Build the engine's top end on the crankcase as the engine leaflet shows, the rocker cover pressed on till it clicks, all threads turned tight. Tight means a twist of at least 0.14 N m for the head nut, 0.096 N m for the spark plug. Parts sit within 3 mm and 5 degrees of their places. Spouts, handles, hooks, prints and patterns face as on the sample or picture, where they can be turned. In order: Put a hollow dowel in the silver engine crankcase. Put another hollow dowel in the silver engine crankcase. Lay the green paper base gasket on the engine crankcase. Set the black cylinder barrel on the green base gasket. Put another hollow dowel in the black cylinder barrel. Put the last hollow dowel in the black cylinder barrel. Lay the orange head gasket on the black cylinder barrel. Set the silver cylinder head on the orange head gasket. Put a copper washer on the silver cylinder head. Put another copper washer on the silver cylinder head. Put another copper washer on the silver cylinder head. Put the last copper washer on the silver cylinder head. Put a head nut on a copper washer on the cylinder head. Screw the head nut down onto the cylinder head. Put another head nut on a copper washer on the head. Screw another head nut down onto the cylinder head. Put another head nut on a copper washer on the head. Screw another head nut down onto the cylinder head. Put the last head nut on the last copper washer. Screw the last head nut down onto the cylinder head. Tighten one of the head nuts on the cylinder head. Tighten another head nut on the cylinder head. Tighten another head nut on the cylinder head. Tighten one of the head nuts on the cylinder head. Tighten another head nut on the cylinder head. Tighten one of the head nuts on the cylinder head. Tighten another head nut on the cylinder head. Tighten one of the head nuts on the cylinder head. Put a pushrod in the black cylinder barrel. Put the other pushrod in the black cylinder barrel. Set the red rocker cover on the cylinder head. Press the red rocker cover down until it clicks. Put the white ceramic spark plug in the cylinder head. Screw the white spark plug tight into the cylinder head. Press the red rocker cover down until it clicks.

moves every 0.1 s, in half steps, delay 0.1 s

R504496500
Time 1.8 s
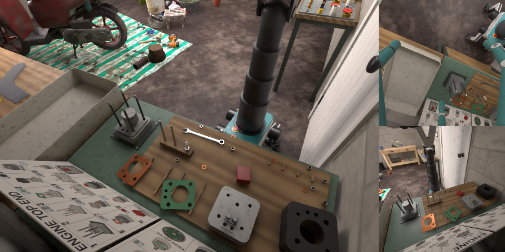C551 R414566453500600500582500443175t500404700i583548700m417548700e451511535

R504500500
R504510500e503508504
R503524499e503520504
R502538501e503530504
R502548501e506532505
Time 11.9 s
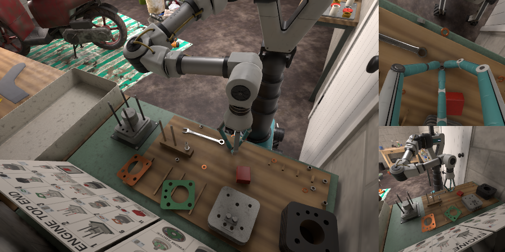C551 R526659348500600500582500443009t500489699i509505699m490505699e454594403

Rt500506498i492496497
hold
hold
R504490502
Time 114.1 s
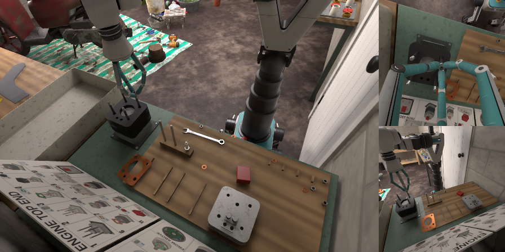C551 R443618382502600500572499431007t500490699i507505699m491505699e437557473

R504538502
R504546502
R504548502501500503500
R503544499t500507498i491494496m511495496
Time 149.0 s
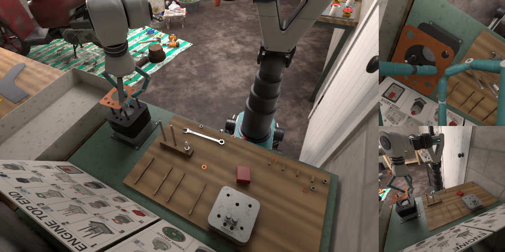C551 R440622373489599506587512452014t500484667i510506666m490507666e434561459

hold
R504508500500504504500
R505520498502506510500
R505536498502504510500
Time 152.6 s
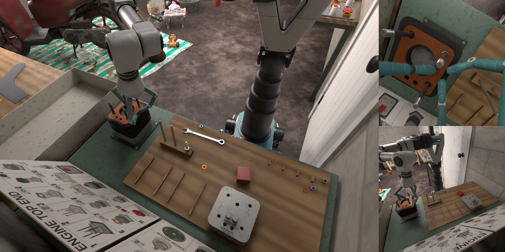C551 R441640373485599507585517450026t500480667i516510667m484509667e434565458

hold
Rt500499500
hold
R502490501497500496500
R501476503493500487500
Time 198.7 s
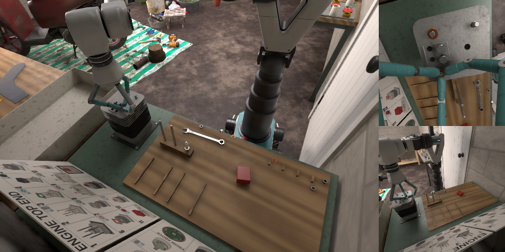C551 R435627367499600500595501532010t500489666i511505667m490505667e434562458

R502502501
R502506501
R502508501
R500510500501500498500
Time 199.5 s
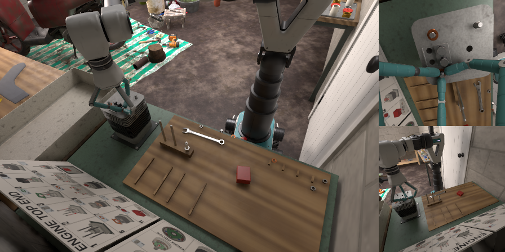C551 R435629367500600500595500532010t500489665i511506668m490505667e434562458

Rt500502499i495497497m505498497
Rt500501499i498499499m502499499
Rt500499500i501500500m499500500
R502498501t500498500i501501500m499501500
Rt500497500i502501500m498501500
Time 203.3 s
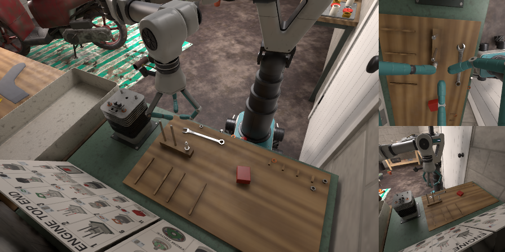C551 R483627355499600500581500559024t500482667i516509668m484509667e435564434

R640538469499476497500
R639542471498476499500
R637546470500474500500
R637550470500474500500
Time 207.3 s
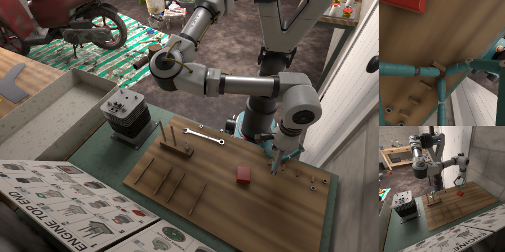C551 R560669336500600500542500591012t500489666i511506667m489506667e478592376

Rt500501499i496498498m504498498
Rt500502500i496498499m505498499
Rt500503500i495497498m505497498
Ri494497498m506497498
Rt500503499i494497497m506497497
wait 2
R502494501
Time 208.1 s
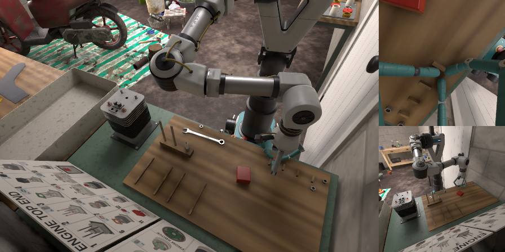C551 R560669336500600500542500591010t500489665i510506667m489506666e478593376

R502484501
R502470501
R499454502
R489442508
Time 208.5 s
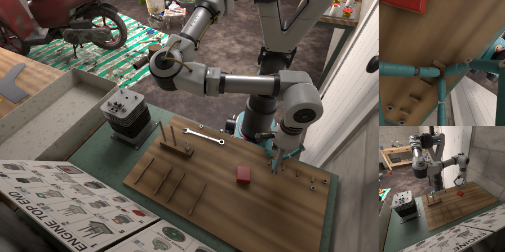C551 R560666336500600500542500591010t500489666i510505667m489506666e478592376

R473434513500502500500
R450440521500506500500
R433448528500508500500
R419460534502508501500
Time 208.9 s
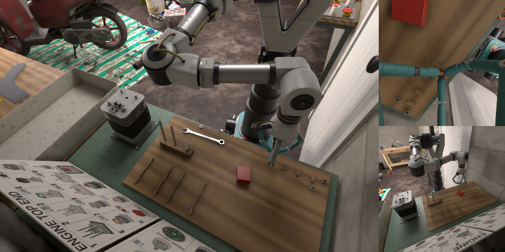C551 R555657338500600500544500590010t500489666i510505667m489506666e474587377

R413464536500508500500
R413466538500508500500
R413466536500508500500
R413466536502508501500
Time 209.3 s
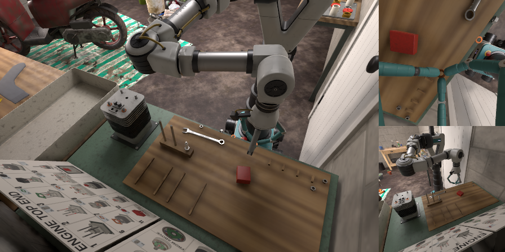C551 R541651344501600500548500588010t500489666i510505667m489506666e462583387

R413466536502508501500e433464576
R412466535501508503500
R413466538501508503500
R413466538502508501500
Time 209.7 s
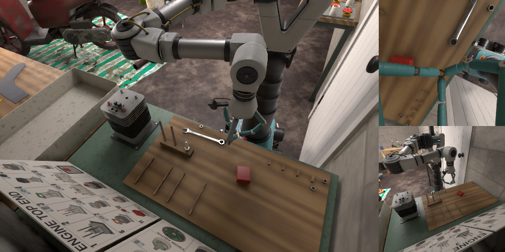C551 R526646350500600500552500586010t500489666i510505667m489506666e451578399

R413466538502508501500
R413466536500508500500
R413466536500508500500
R413466536500508500500
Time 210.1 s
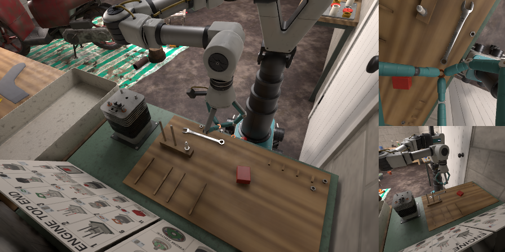C551 R512641356500600500555500583010t500489666i510505667m489506666e443573413

R413464536501508503500
R411466537501508503500
R413466538501508503500
R413466538502508501500
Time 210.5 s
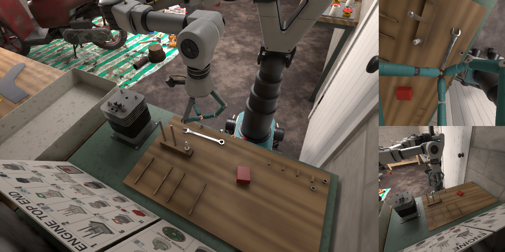C551 R497635362500600500559500581010t500489666i510505667m489506666e437569428

R413464536502508501500
R412464535500508500500
R412464535500508500500
R413466538499510502500
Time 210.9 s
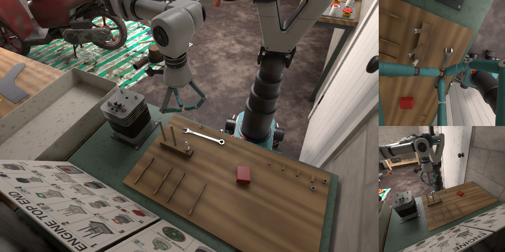C551 R482630367500600500563500578010t500489666i510505667m489506666e434565443

R413466538501510503500
R413466536501508503500
R413466536500508500500
R412464535500508500500
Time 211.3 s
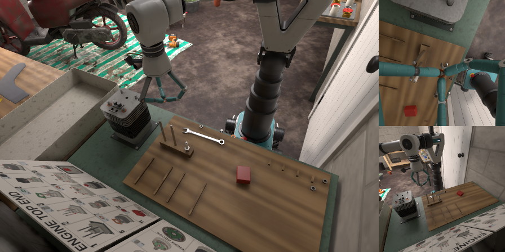C551 R468625373500600500567500575010t500489666i510505667m489506666e434562456

R413464538500508500500
R413464538501508503500
R413466536501508503500
R413466536500508500500
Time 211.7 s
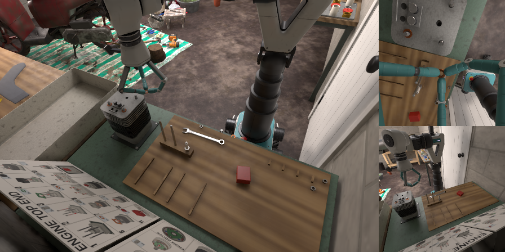C551 R453620379500600500570500571010t500489666i510505667m489506666e435559467

R412466535500508500500
R413464538500508500500t500504498m506498498
R415468537499508502500
R427486532499508502500
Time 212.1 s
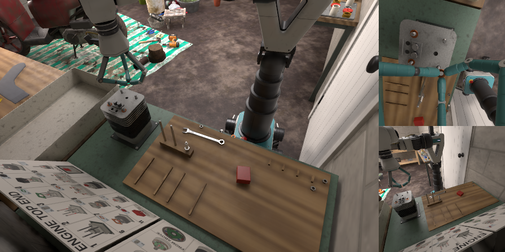C551 R438615385500600500573500568010t500489666i510505667m489506667e437557475

R441506526501506503500
R462522516t500502499i497498499m504498498
R482526509
hold
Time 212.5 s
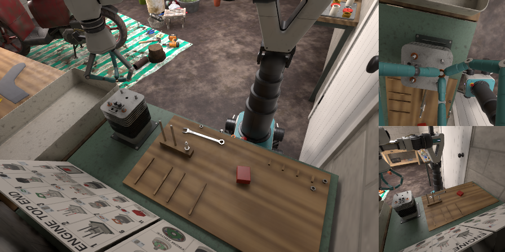C551 R429616389500600501575500566010t500489666i510505667m490506667e438557479

R501508503
R504502502498500499500
hold
hold
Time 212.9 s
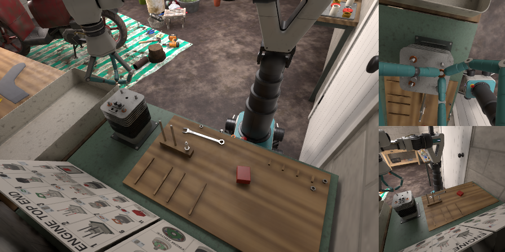C551 R428618389500600500575500566010t500489666i510505667m490506667e439557480

Ri496498498
R504500502t500503498m505498497
R504506502
R504518502m505497497
R504530502502500501500
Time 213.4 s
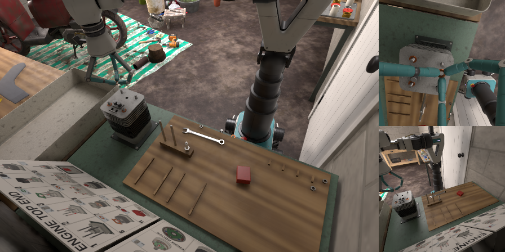C551 R428618389500600500575500566010t500489665i510505667m490506667e439556480

R505536503
R505532503i495497497
R504524502
R504514502
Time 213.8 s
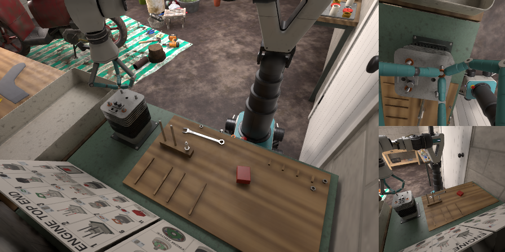C551 R428624389500600501575500566010t500489665i510505667m490506667e439557480

R503506499
R503502499
R504500500
hold
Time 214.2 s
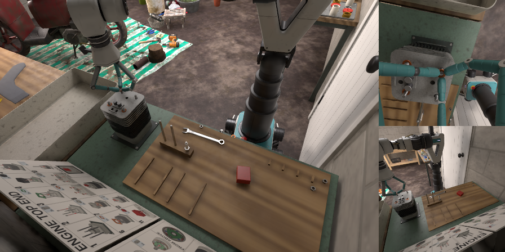C551 R429626389500600501575500566010t500489665i510505667m490506667e439557480

R503498504
hold
R501500503
hold
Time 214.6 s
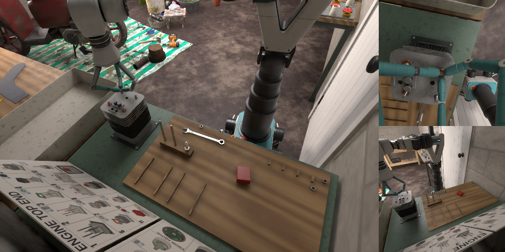C551 R429626389500600501575500566010t500489665i510505667m490506667e439557481

R503502499
R503506499
R503508499
R503510499498500499500
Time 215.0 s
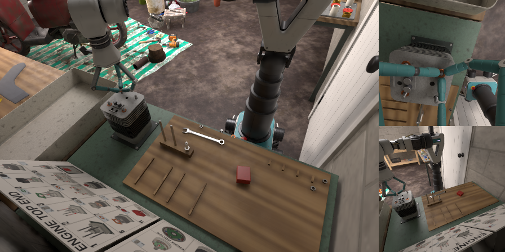C551 R429627389500600501575500566010t500489665i510505667m490506667e439557480

R503508499
hold
Ri494497497m506496496
hold
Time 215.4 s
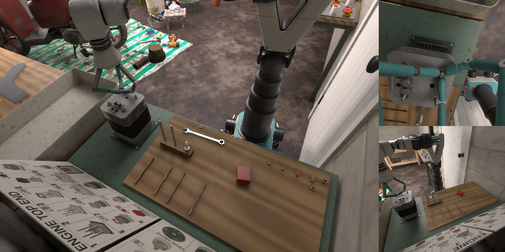C551 R429629389500600500575500566010t500489665i510505667m490506667e439557481

hold
Rt500502499i497499498m503498498
Rt500501500i499500500m500500501
Rt500499500i501500500m499501500
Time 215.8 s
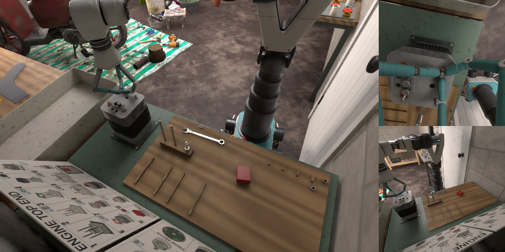C551 R429629389500600500575500566010t500489665i510506667m490506667e439557481

R502498501t500498500i502501500m498501500
Rt500496500m497501500
Rt500495501i505503500m496502500
Rt500495501m496502500
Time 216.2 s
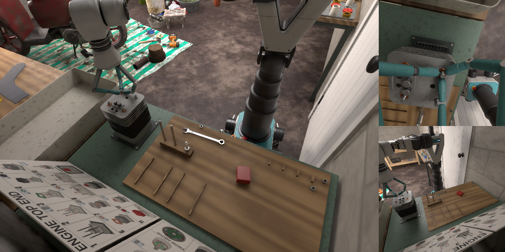C551 R428629389500600500575500566014t500487665i512507667m488507667e439557481

Rt500497501
Rt500498501
Rt500499501
R504492502
R504482502
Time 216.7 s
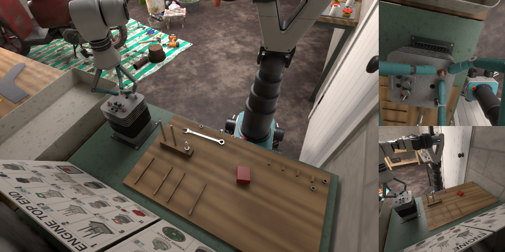C551 R428629389500600500575500566024t500482667i516509667m484509667e439557481

R502472501
R502466501
R503468499
hold
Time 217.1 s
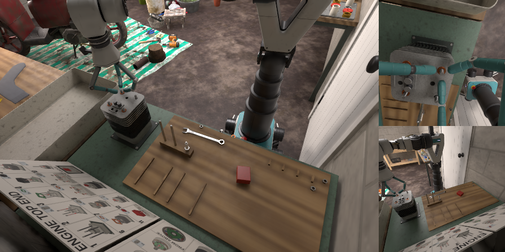C551 R428626389500600500575500566024t500482667i516509667m484509667e439557481

hold
hold
hold
hold
hold
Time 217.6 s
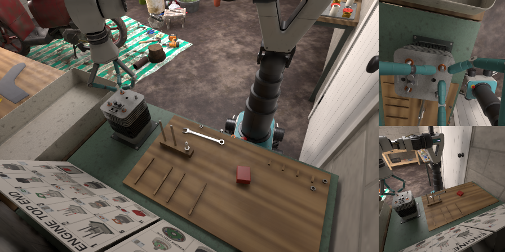C551 R428624389500600500575500566024t500482667i516509667m484509667e439556480

hold
hold
R504496500
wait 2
R502496501 B496501500
B484503500
B470505500
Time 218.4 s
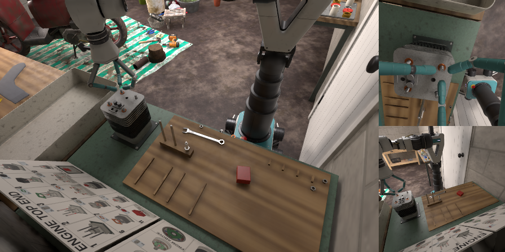C551 R429624390500600500575499566024t500482667i516509667m484509667e439557481

B463507500
B468506500
R504498497 B483503500
hold
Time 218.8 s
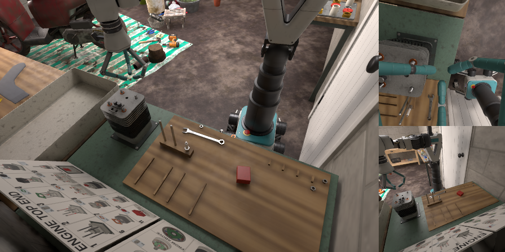C551 R436623403500600500575500566024t500482667i516509667m484509667e446556493

hold
hold
hold
hold
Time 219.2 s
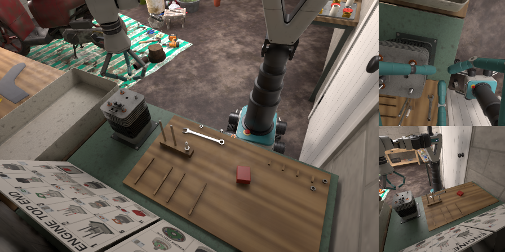C551 R435624402500600500575500566024t500482667i516509667m484509667e446557494

hold
R504480502
R504458502
R510424498
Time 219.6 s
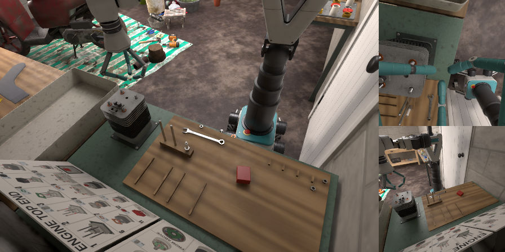C551 R436622402500600500575500566024t500482667i516509667m484509667e446556494

R522402493500498500500
R551410479499494502500
R582438464497490501500t500497500i502502500m497502500
R604486453496488503500t500491500i507505500m493505500
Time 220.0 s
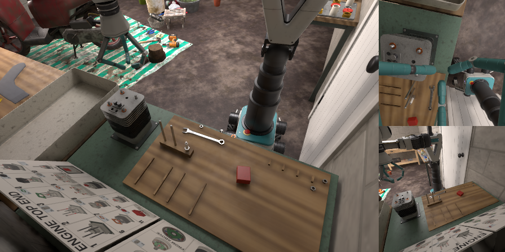C551 R440609400500600499574501567024t500482667i516509667m484509667e445556491

R613524448496488503500t500486506i512507506m488507506
R615552449496488503500t500484521i515508521m486508521
R616564450496486503500t500489529i509505528m491505528
R615568449497486501500t500484523i514508523m486508523
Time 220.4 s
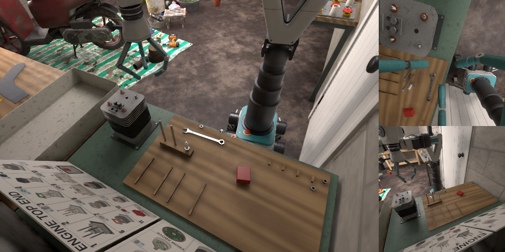C551 R457613392498600497569503572060t500464683i532518682m469518682e443558483

R615568449496488500500t500483511i514508512m486508512
R615568449495488502500t500481503i517510504m483510504e494528429
R615570449495488502500t500483501i515509501m484509501e498532418
R615568449496486503500t500488500i510506500e500536410
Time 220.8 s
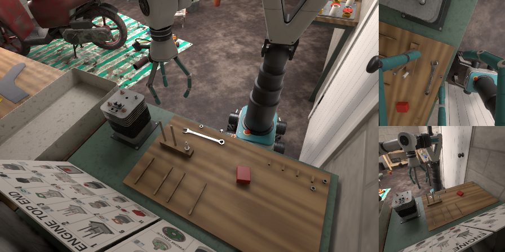C551 R475624383497600495564505577102t500442700i550528700m451529700e441563471

R615568449496486503500
R615568449496486503500
R614568451495488502500
R614570451495488502500
